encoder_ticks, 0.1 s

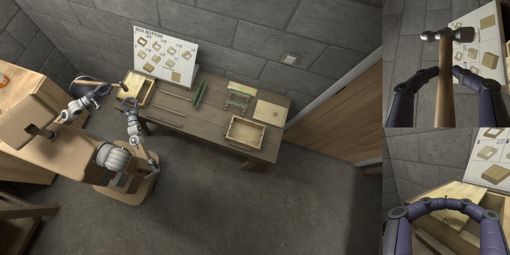R joints 3 22 -49 105 16 -3 105, 434 -44 103, 82 57 0, 57 -82 0, 0, tips 0 -6 130, 0 5 130. L joints 0 8 -39 130 3 -26 2, 408 6 270, 79 -60 13, 12 -6 -99, 15, tips 0 15 145, 0 -17 146. Torso joints 512. Base. Camera -14 -662 1385, 29 12 -95, 35 -94 -1
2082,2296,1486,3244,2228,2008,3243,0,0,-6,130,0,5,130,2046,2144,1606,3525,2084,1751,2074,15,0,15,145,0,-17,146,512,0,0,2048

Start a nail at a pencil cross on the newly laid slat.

2078,2294,1485,3230,2229,2024,3243,0,0,-3,128,0,0,127,2046,2143,1606,3525,2084,1754,2075,1,0,-11,131,0,21,123,512,0,0,2048
